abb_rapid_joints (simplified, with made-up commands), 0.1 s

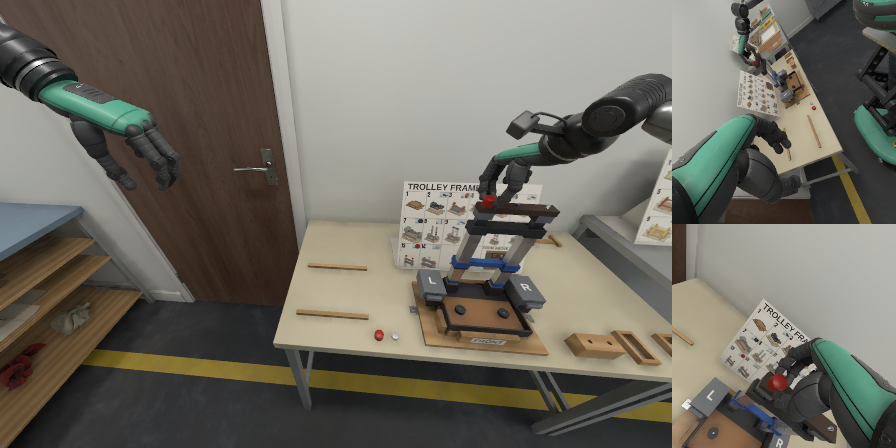R joints 100 67 -83 102 77 -70 31, 548 -286 1121, -1 1 -100, 99 11 -1, 14, tips 14 34 123, 25 66 125, 6 59 124, -9 40 62, -21 39 56. L joints 71 69 -31 93 117 -106 -47, 408 335 1211, 0 0 -100, -17 99 0, 38, tips 15 -20 125, 24 -73 125, 7 -74 126, -10 -40 66, -21 -39 60. Torso joints 307. Base. Head 5 35. Camera 117 8 1375, 78 7 -62, 9 -100 -1
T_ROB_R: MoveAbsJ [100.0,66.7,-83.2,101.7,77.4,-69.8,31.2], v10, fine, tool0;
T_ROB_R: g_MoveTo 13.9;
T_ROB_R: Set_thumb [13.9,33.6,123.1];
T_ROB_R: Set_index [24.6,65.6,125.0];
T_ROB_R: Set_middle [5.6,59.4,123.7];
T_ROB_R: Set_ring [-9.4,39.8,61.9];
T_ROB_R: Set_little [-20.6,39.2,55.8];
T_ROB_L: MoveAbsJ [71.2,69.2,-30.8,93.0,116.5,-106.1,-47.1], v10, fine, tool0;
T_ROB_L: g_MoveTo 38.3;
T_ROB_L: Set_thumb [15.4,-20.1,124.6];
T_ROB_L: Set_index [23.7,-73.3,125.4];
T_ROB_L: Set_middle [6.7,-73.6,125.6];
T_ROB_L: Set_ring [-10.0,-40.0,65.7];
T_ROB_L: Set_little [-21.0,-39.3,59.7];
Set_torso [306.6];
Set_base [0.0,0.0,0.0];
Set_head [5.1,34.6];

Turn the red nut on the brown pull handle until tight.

T_ROB_R: MoveAbsJ [101.5,61.4,-85.0,104.2,64.0,-83.6,63.5], v300, fine, tool0;
T_ROB_R: g_MoveTo 0.5;
T_ROB_R: Set_thumb [14.9,35.1,123.1];
T_ROB_R: Set_index [23.6,65.1,125.0];
T_ROB_R: Set_middle [5.6,59.4,123.6];
T_ROB_R: Set_ring [-9.4,39.7,63.3];
T_ROB_R: Set_little [-20.6,39.1,57.2];
T_ROB_L: MoveAbsJ [71.2,69.2,-30.8,92.9,116.5,-106.2,-47.1], v10, fine, tool0;
T_ROB_L: Set_thumb [15.5,-19.5,124.6];
T_ROB_L: Set_ring [-10.1,-40.3,65.0];
T_ROB_L: Set_little [-20.8,-39.3,59.8];
Set_base [-0.1,-0.1,0.0];
